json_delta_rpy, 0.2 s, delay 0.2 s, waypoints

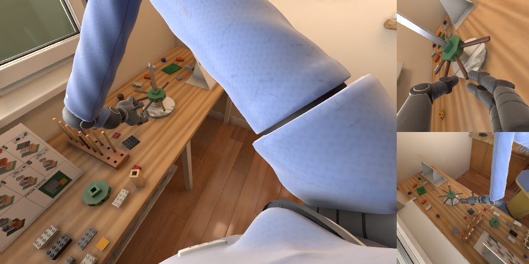R 822 -32 109, 70 -41 -59, -69 -17 -71, 18, tips 0 -21 177, 15 20 178, -15 19 178. Base. Camera 128 -33 689, 59 -26 -76, -40 -91 0

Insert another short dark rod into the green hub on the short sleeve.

{"arm": {"position": {"x": -29.6, "y": 56.8, "z": 50.0}, "rotation": {"roll": 13.7, "pitch": 2.9, "yaw": -2.4}, "grip": 0.11, "thumb": {"thumb_x": 0.0, "thumb_y": -0.4, "thumb_z": -0.1}, "index": {"index_x": 0.0, "index_y": -0.2, "index_z": 0.1}}, "base": {"forward": 0.1, "left": -0.1, "turn_left": 0.0}}
